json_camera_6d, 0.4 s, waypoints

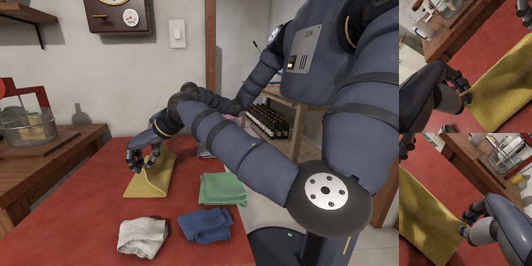R -157 28 714, -12 94 32, -97 -3 -25, 1, tips 16 42 122, 21 59 126, 4 59 125, -12 53 122, -28 55 109. L -156 96 532, -10 92 37, 97 17 -17, 2, tips 16 -42 122, 20 -58 125, 4 -59 124, -12 -54 121, -28 -56 110. Base. Camera 1161, -3 -94 -35
{"right": {"position": [-0.157, 0.028, 0.714], "rotation": [0.225, 0.337, -0.914, -0.968, -0.033, -0.250], "gripper": 0.001, "thumb": [0.016, 0.042, 0.122], "index": [0.021, 0.059, 0.126], "middle": [0.004, 0.059, 0.125], "ring": [-0.012, 0.053, 0.122], "little": [-0.028, 0.055, 0.109]}, "left": {"position": [-0.156, 0.096, 0.532], "rotation": [0.220, -0.345, 0.912, 0.970, 0.174, -0.169], "gripper": 0.002, "thumb": [0.016, -0.042, 0.122], "index": [0.020, -0.058, 0.125], "middle": [0.004, -0.059, 0.124], "ring": [-0.012, -0.054, 0.121], "little": [-0.028, -0.056, 0.110]}, "base": [0.000, 0.000, 0.000]}

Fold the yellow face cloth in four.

{"right": {"position": [-0.184, 0.055, 0.724], "rotation": [0.228, 0.338, -0.913, -0.974, 0.071, -0.216], "gripper": 0.000, "thumb": [0.017, 0.057, 0.116], "index": [0.020, 0.046, 0.121], "middle": [0.004, 0.052, 0.122], "ring": [-0.012, 0.052, 0.122], "little": [-0.028, 0.054, 0.109]}, "left": {"position": [-0.184, 0.124, 0.542], "rotation": [0.220, -0.344, 0.913, 0.975, 0.080, -0.205], "gripper": 0.000, "thumb": [0.017, -0.054, 0.116], "index": [0.020, -0.047, 0.121], "middle": [0.004, -0.055, 0.123], "ring": [-0.012, -0.053, 0.121], "little": [-0.028, -0.056, 0.110]}, "base": [0.000, 0.000, 0.000]}
